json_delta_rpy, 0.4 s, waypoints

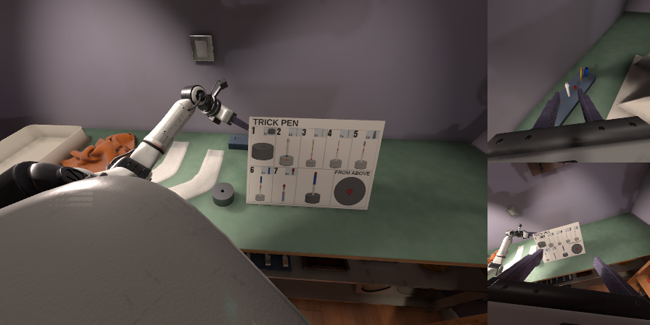R 366 -139 504, 58 57 -58, 46 -82 -33, 128. L 591 553 145, 74 -6 -67, -9 -100 0, 45. Head 46 43. Camera 127 60 555, 50 53 -68, 72 -69 0

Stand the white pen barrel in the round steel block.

{"right": {"position": {"x": -0.2, "y": -0.1, "z": 0.1}}, "left": {"position": {"x": 23.9, "y": 0.5, "z": -27.6}, "rotation": {"roll": 0.3, "pitch": -0.1, "yaw": 0.1}, "grip": 0.24}}
